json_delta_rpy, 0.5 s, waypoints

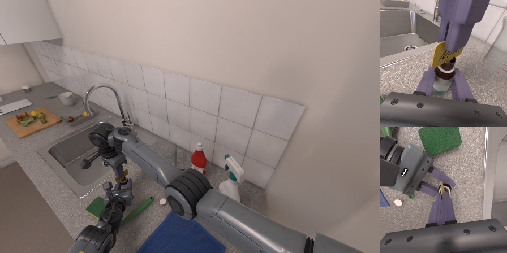R 721 -176 133, 0 0 -100, 99 15 0, 1. L 724 -181 54, 74 -58 -35, -62 -78 0, 34. Base. Camera 219 -64 694, 54 -59 -60, -74 -67 0

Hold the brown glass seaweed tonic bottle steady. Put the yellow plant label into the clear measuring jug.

{"right": {"position": {"x": 1.3, "y": 1.3, "z": 13.9}, "rotation": {"roll": -0.5, "pitch": -0.1, "yaw": 1.0}, "grip": 0.00}, "left": {"position": {"x": -1.6, "y": 2.1, "z": -14.8}, "rotation": {"roll": 1.2, "pitch": 1.7, "yaw": -0.4}, "grip": 0.00}, "base": {"forward": -0.2, "left": 0.0, "turn_left": 0.0}}
